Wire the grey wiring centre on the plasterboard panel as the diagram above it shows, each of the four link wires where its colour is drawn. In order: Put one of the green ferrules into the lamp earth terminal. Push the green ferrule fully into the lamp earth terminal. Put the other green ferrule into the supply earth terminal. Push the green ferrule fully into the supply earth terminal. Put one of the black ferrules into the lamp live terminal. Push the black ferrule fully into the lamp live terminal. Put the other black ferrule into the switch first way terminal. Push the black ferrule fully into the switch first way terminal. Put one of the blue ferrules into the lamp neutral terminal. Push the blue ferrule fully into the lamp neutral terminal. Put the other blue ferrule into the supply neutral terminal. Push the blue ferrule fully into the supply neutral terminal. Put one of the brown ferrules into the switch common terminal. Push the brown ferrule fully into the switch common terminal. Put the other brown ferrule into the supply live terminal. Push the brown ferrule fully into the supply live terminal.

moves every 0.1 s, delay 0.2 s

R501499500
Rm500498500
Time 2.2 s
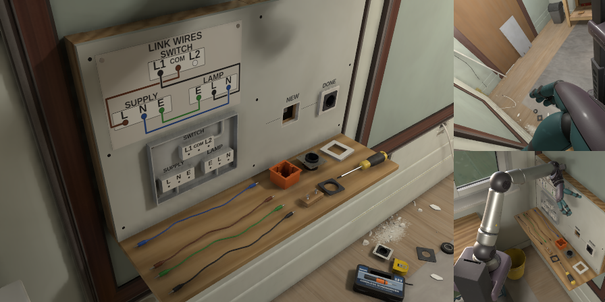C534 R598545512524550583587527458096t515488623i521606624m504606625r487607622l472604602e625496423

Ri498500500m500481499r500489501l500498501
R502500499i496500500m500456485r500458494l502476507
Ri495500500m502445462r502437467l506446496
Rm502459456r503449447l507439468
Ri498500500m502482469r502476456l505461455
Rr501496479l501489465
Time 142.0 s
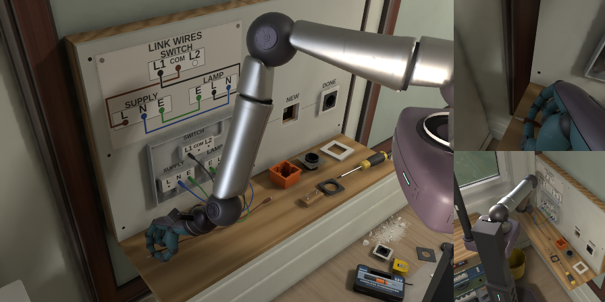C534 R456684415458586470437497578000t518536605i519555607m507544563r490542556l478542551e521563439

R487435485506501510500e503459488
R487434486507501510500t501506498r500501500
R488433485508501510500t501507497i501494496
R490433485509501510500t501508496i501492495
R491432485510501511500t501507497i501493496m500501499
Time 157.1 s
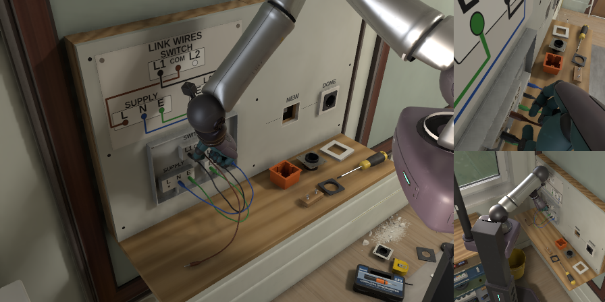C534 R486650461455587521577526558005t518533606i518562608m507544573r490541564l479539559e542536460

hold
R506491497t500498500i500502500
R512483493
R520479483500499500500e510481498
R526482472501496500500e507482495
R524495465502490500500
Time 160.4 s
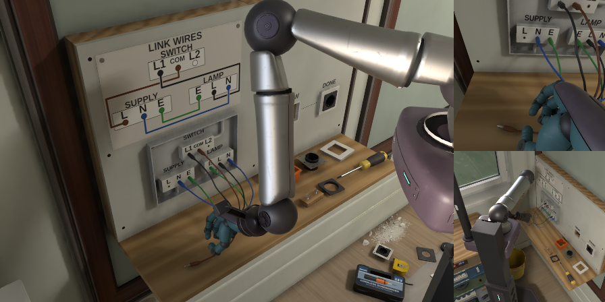C534 R488682419452587487474500597008t518531606i518563608m507544574r490540566l478539560e520558434

R478531496500491500500
R481531497500492500500
R486528497
R493523498
R496519499500499500500
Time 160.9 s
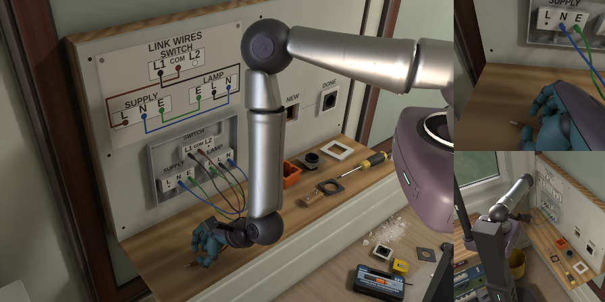C534 R481692418453587482465500594008t518531606i518563608m507544574r490540566l478539560e518566432

R499512500
hold
hold
hold
Rt499499501i499501501
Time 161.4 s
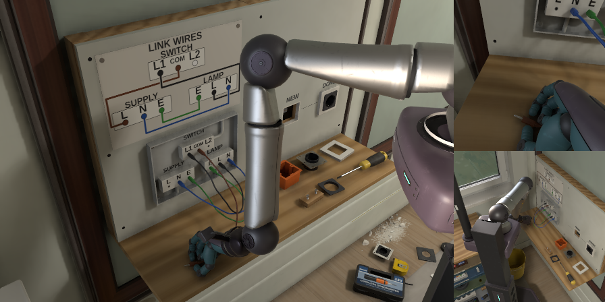C534 R479698417454587482464500593008t518531606i518563607m507544574r490540566l478539560e518573431

Rt499505501i500496501
hold
Ri501495500
Ri501495500
Ri500495500
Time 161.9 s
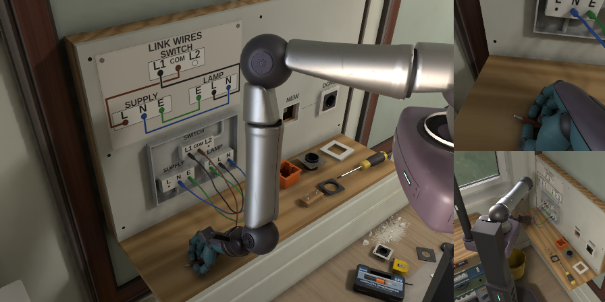C534 R479698417454587482464500593002t518535607i518559608m507544574r490540566l478539560e518573431

Rt499497500i500498500
Rt500503497i501495497m500500499r500500499l500500499
Rt501510494i502490494m500500497r500500497l501500497
Rt502515492i503486492
Rt501514493m500500497r500500497l501501497
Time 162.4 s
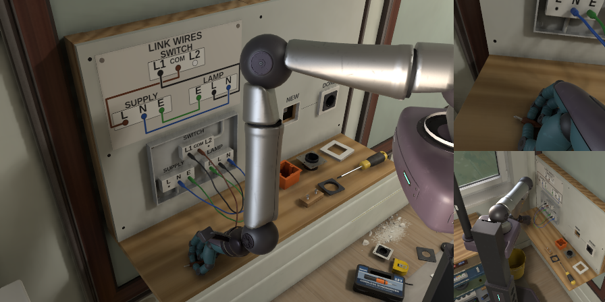C534 R479698417454587482464500593000t518535605i519555607m507544574r490540565l478539559e518573431

R501496500t501514493m500500497r500500497l501501497
R501488499i503487492m500500497
R501480500t501515492i503486492m500500497r500500497l500500498
R501476500t501511494i502490494m500500497l500500498e502480506
R502480501t500507497i501493497m500500497r500501497l500500498
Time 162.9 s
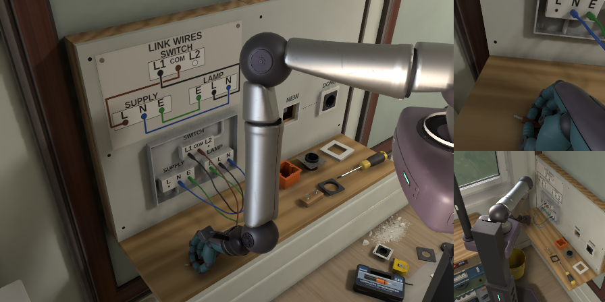C534 R479695417454587482464500593000t518536606i519555607m507544568r490540560l479540555e518570431

Rm500500497l500501498
Rm500500497l500501498
Rr499501499
hold
R501499500m500501499r500501499l500501499
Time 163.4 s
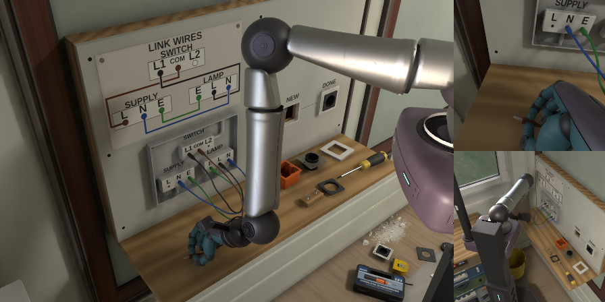C534 R479691417454587482464500593000t517536606i519555608m507544564r490541557l478541552e519566433

R501498500500501500500
R502490498502506500500
R504480497504513500500
R505473496505518499500
R506470496506521499500
R505472498507522498500t501509496i502492495r499501500
R505473500507523498500t501510495i502490494
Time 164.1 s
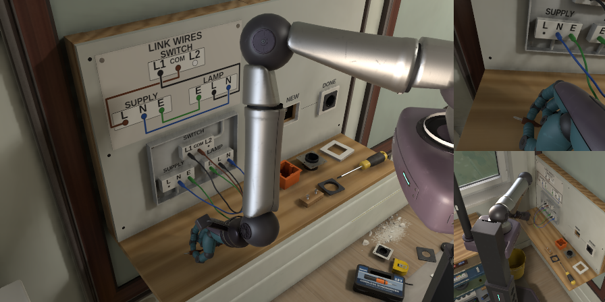C534 R480684417452587492478497597000t517536606i519555608m507545563r490542556l478542551e518561429

R503476504507523498500t501512494i502489493
R502479506506523499500t502513492i502488492
R500482509506522499500t502515491i502486491
R499484511506522499500t502510494i501490494r500500499
R497486514507523498500t501506496i501494496
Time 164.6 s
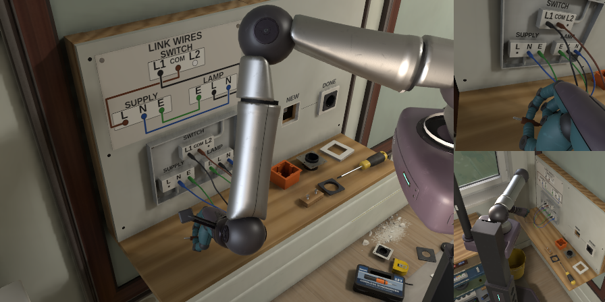C534 R481674418456588516510487599000t517536606i520554608m507545563r490543556l478542551e517558424

R497487515507523498500
R496488516507523499500
R496489517506522499500t501507497
R496489517506522499500
R496489517506523498500
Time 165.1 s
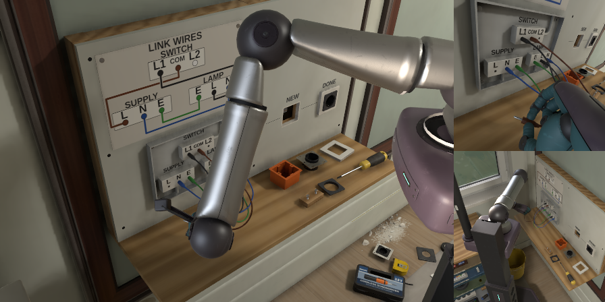C534 R480668425466586538541478588000t517535606i519554607m507545563r490543556l478542550e516560422

R496489518507523498500
R495491519507522498500
R491495523506521499500
R488501526505518499500
R486507527504513500500
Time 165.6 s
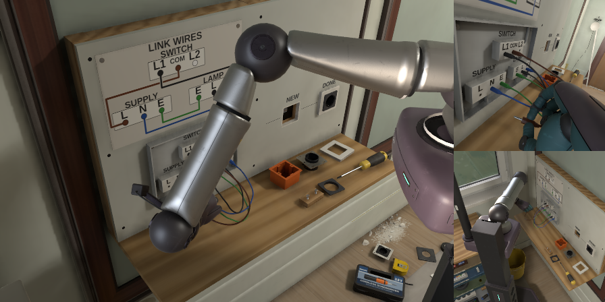C534 R478665432482583552564470570000t518535606i519554608m507545563r490543556l478542550e516565421

R487511523t501508496i502493496
R492509515i501494497
Rt501507497
R499501503
hold
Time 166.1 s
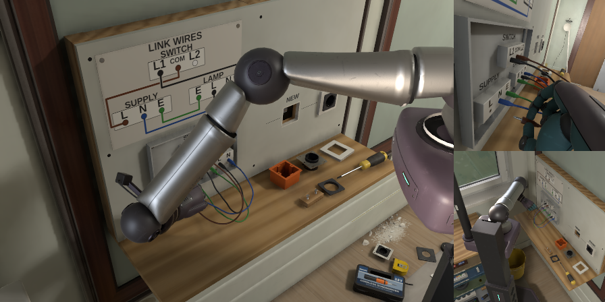C534 R473667442493580559575466556000t518536606i519555608m507545563r490543556l478542550e515576420

hold
hold
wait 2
R502500501
hold
hold
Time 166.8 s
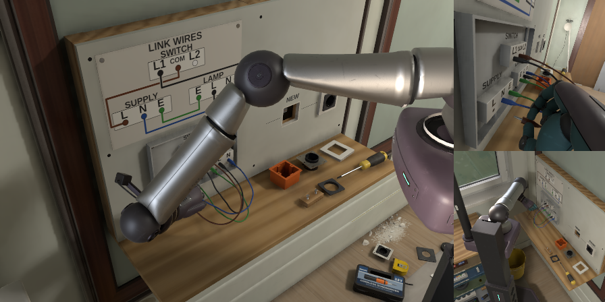C534 R473668442492580559575466557000t518536606i519555608m507545563r490543556l478542550e515576420

R498500507499502499500
R493501512498503498500
R490502516497504498500
R490503516497504499500
R493501513
R496500510
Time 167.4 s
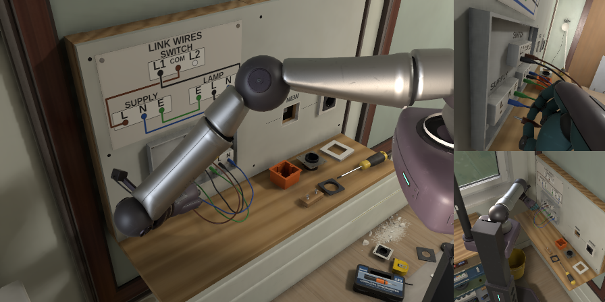C534 R471668446496582557576466555000t518536606i519555608m507545563r490543556l478542550e516578420

R497499507500500500500
R497499506
R498499504499500499500
R498498503t501508496i502492496
R498497502498501499500t501510495i502491495
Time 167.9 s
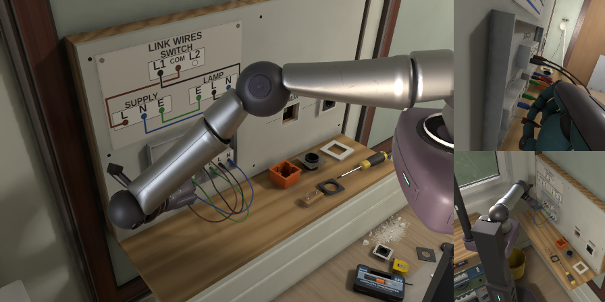C534 R468668449497582557577466554000t518536606i519554608m507545563r490543556l478542550e516581420

R498497501497501499500t501509496i501492496
R499496500497501498500t501507497i500493496
R499495500t501509496i501491495
R500496501499501499500t501507497i502493496
hold
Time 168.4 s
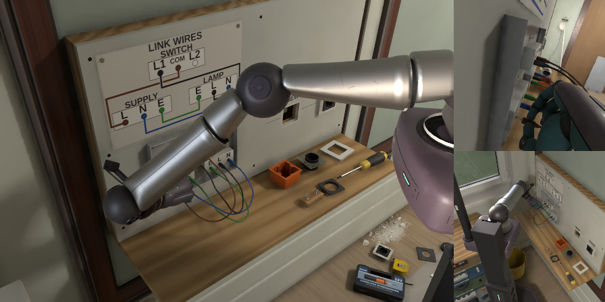C534 R467668449500584554577466554000t517536606i519555608m507545563r490543556l478542550e516582420

Rt501509495i501491494
Rt502510494i501490493
Rt502512493i501488492
Rt502513493i502487492
Rt502515492i503486491
